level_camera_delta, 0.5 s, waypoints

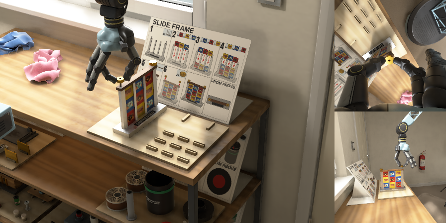R -182 843 1574, 0 100 -1, -95 0 -31, 19, tips 0 -25 176, 30 99 175, 0 18 178, -30 95 177. Camera 1075, -2 53 85, 100 3 0

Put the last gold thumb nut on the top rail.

R500509500500500500485t500508498i500500500m500489496r500501499
